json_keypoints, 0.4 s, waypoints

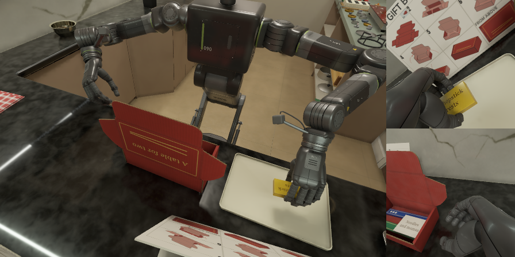R 468 -255 175, 0 65 -76, 100 1 0, 30, tips 15 25 124, 22 69 125, 4 69 125, -12 70 121, -28 72 109. L 535 376 94, 0 0 -100, -100 -7 -1, 45, tips 16 -15 124, 21 -75 125, 4 -75 125, -12 -74 122, -28 -72 109. Base. Camera 919 213 621, -67 -24 -71, -37 93 4
{"right": {"points": [468.5, -332.1, 266.2, 443.1, -254.8, 174.6, 492.8, -254.4, 174.6], "thumb": [15.1, 24.6, 124.2], "index": [21.6, 69.3, 125.2], "middle": [4.1, 69.4, 125.3], "ring": [-12.3, 70.1, 121.3], "little": [-27.8, 72.4, 109.3]}, "left": {"points": [534.3, 375.2, 214.5, 502.3, 373.2, 94.3, 567.4, 378.1, 94.6], "thumb": [16.0, -15.1, 124.4], "index": [21.4, -75.2, 125.4], "middle": [4.4, -75.3, 125.0], "ring": [-12.4, -74.1, 121.6], "little": [-27.9, -72.1, 108.9]}, "base": [0.0, 0.0, 0.000]}

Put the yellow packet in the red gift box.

{"right": {"points": [560.5, -352.2, 241.1, 535.6, -242.0, 193.7, 585.1, -242.4, 192.5], "thumb": [15.2, 25.0, 124.0], "index": [21.4, 69.6, 125.2], "middle": [4.1, 69.3, 125.4], "ring": [-12.3, 70.1, 121.2], "little": [-27.7, 72.2, 109.3]}, "left": {"points": [511.7, 210.6, 237.9, 486.7, 210.7, 117.9, 537.0, 211.1, 118.0], "thumb": [15.8, -27.7, 122.6], "index": [21.2, -67.7, 124.0], "middle": [4.3, -72.8, 124.4], "ring": [-12.0, -71.2, 120.9], "little": [-27.8, -71.9, 108.9]}, "base": [-0.1, -0.1, 0.000]}
